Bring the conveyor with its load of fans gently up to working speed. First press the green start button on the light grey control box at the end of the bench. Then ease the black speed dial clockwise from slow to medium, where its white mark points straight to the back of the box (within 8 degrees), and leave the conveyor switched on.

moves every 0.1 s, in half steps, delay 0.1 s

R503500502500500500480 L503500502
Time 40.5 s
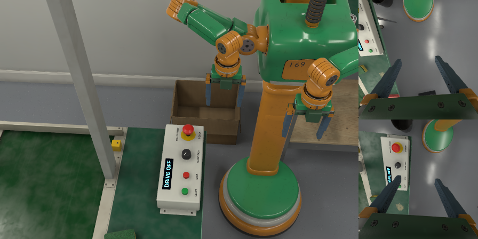C551 R526733452500600501600500492080e497674493 L575723413500600500600500492080e618668441

R498508496497500500500
R488520486494500501471
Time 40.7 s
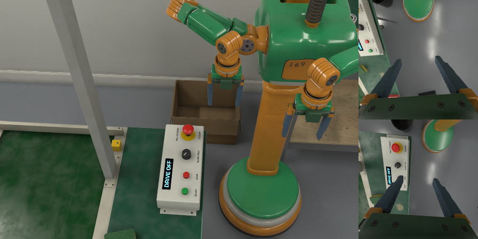C551 R526733452500600501600500492061e497674493 L575723413500600500600500492080e618668441

R474536472487500500500
R459552458480500502479e474566505
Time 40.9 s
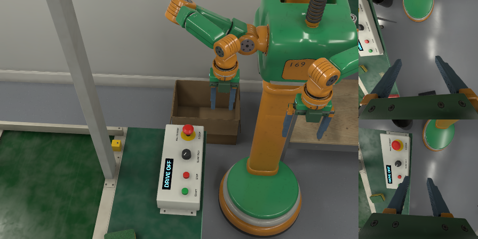C551 R523738448501600496600499492041e494680493 L575723413500600500600500492080e618668441

R452562450478500503500e481556511
R452566448475500503479e495524516
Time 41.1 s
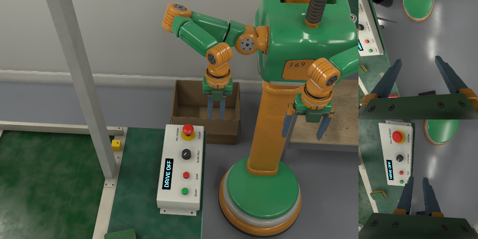C551 R519743444501600490600498492020e492684493 L575723413500600500600500492080e618668441

R453564446475500503500e500504513
R452564448475500503500
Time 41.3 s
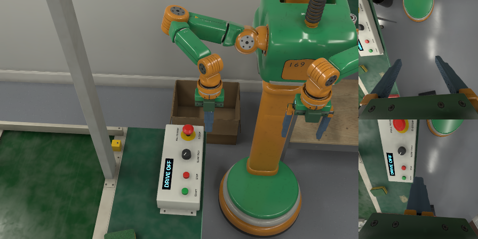C551 R514751438501598481600498492000e491687495 L575723413500600500600500492080e618668441

R452564448475500503500
R452564448474502505500
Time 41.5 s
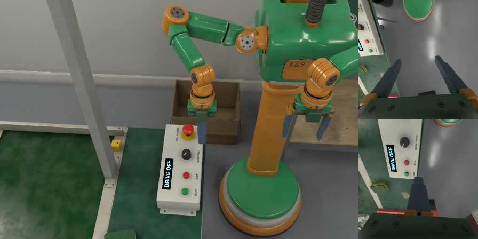C551 R509758432501596473600497492000e491688495 L575723413500600500600500492080e618668441

R453564446475502506500
R456564449476500504500
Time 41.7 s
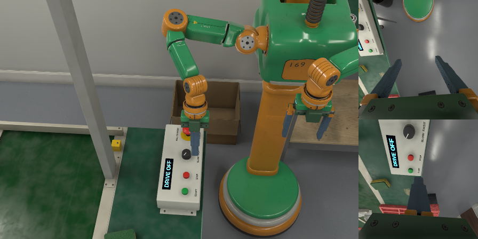C551 R502767425499593463600497492000e490693493 L575723413500600500600500492080e618668441

R465556457479500501500
R476540469483500502500
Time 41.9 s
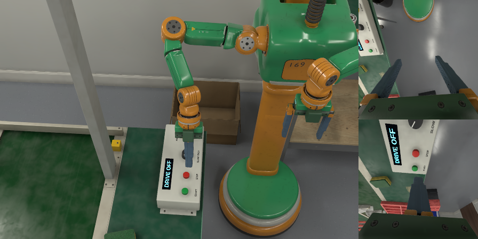C551 R498774419500590456600497493000e490697491 L575723413500600500600500492080e618668441

R488522483
hold
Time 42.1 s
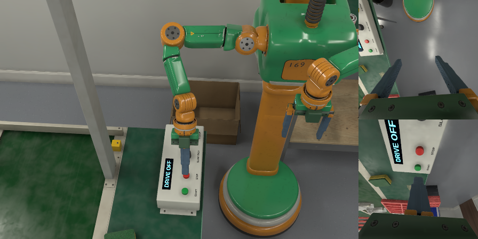C551 R496777417499588452600497493000e489700490 L575723413500600500600500492080e618668441

hold
hold
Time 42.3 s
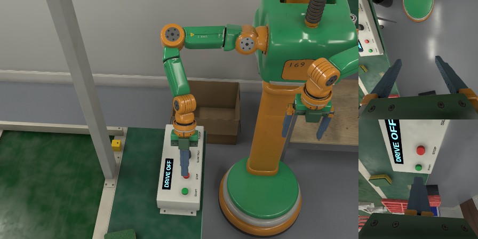C551 R496777417499588452600497493000e489700490 L575723413500600500600500492080e618668441

R502500501
hold
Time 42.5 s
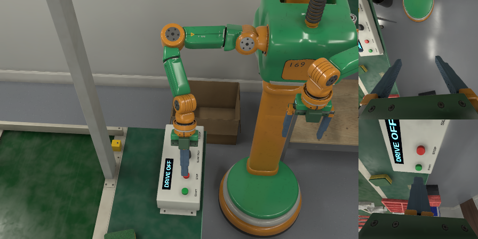C551 R496777417499588452600497493000e489700490 L575723413500600500600500492080e618668441

R501504498
R503522487
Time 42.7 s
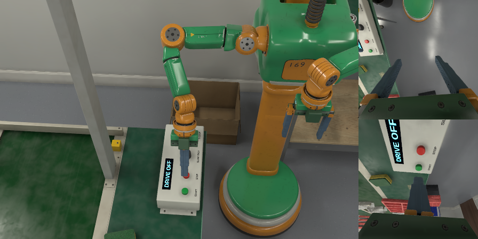C551 R496777417499588452600497493000e489700490 L575723413500600500600500492080e618668441

R504542475
R503552470
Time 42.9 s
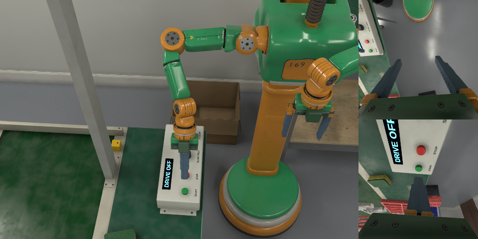C551 R496782414499588452600497493000e490706487 L575723413500600500600500492080e618668441

R502550474
R501540486
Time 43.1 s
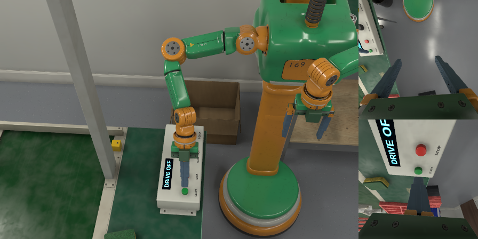C551 R496787411499588452600497493000e490710486 L575723413500600500600500492080e618668441

R502530497
R503522502
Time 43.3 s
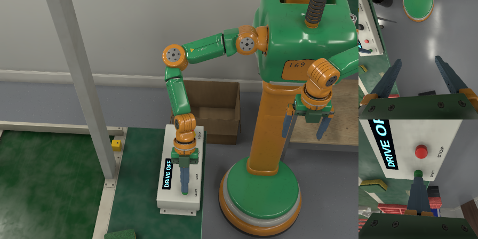C551 R496791410499588452600497493000e491714484 L575723413500600500600500492080e618668441

R502518504
R502518504
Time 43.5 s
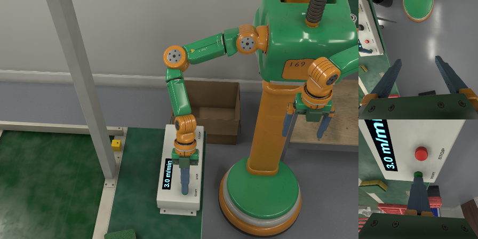C551 R496792410498587451600498493000e491716483 L575723414500600500600500492080e618668441

hold
hold
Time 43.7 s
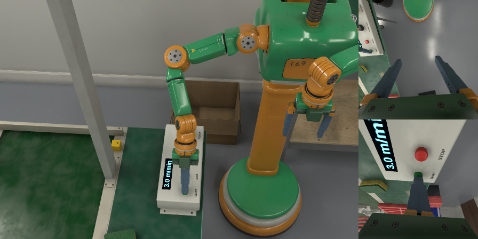C551 R496792410498587450600498493000e492716483 L575723414500600500600500492080e618668440

hold
hold
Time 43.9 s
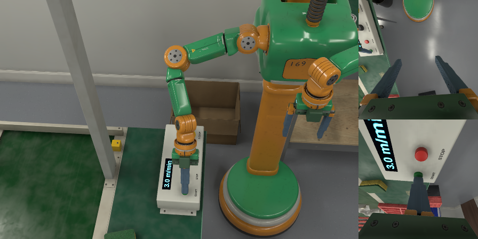C551 R496792410498587451600498493000e492716483 L575723414500600500600500492080e618668440

hold
hold
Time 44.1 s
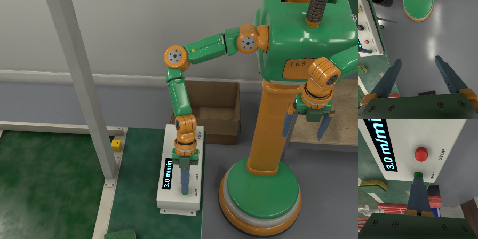C551 R496792410498587450600498493000e492716483 L575723414500600500600500492080e618668440

R502512504
R502496504
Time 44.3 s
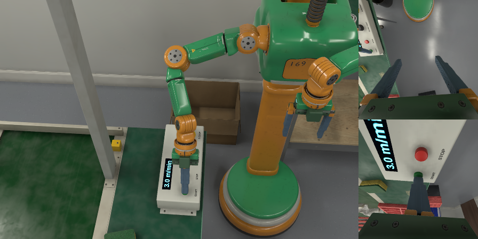C551 R496792410498587450600498493000e492716483 L575723414500600500600500492080e618668440

R504476505503500500514
R503466515508502499500
